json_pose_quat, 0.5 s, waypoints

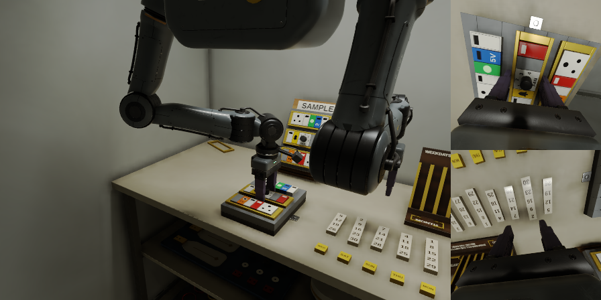R 241 -240 133, 0 -1 -100, 0 100 -1, 55. L 174 44 56, 0 0 -100, -100 0 0, 58. Base. Camera -553 -328 500, 76 55 -35, 58 -81 -1
{"right": {"position": [0.241, -0.240, 0.133], "rotation": [0.002, -0.002, 1.000, -0.004], "gripper": 0.055}, "left": {"position": [0.174, 0.044, 0.056], "rotation": [0.000, -0.708, 0.707, -0.001], "gripper": 0.058}, "base": [0.000, 0.000, 0.000]}

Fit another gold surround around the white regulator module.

{"left": {"position": [0.175, 0.045, 0.045], "rotation": [0.002, -0.708, 0.706, -0.001], "gripper": 0.048}}
